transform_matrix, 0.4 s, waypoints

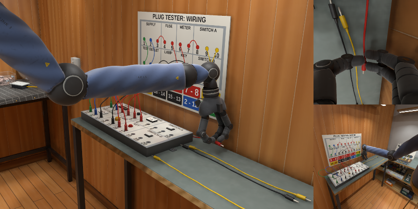R 999 -272 46, 8 -14 -99, 100 6 7, 0, tips 0 -14 158, 15 7 160, -15 11 160. Base. Camera 244 -1148 546, 47 83 -30, 87 -49 1
matrix: -0.048 0.996 0.080 0.999 0.989 0.059 -0.139 -0.272 -0.143 0.073 -0.987 0.046; gripper: 0.000; thumb: 0.000 -0.014 0.158; index: 0.015 0.007 0.160; middle: -0.015 0.011 0.160
base: 0.000 0.000 0.000

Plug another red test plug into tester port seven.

matrix: 0.020 0.997 0.081 0.997 0.991 -0.009 -0.130 -0.303 -0.129 0.083 -0.988 0.060; thumb: 0.000 -0.011 0.157; index: 0.015 0.005 0.158; middle: -0.015 0.008 0.159
